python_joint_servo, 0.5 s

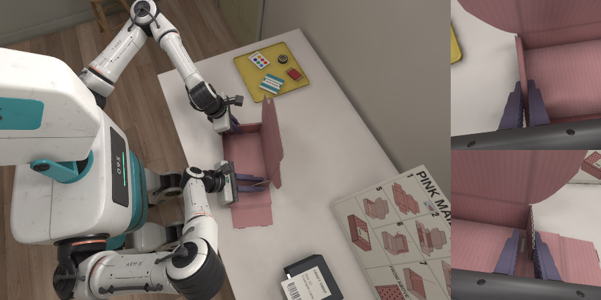R joints 118 10 -131 121 -135 73 132, 527 -73 20, 80 -6 -59, -8 -100 -1, 22. L joints 111 40 -109 115 -100 69 71, 502 142 33, 40 -4 -91, -11 -99 0, 9. Torso joints 216. Base. Camera 401 -265 863, 4 38 -93, 98 -20 -4
right.servo_j([2.063, 0.171, -2.281, 2.111, -2.354, 1.277, 2.299])
right.gripper.move(0.022)
left.servo_j([1.940, 0.696, -1.910, 2.006, -1.752, 1.212, 1.245])
left.gripper.move(0.009)
torso.move(0.216)
base.move(0.000, 0.000, 0.000)

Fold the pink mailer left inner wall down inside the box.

right.servo_j([2.181, 0.258, -2.227, 2.152, -2.199, 1.186, 2.146])
right.gripper.move(0.084)
left.servo_j([1.927, 0.692, -1.922, 2.000, -1.768, 1.204, 1.248])
left.gripper.move(0.006)
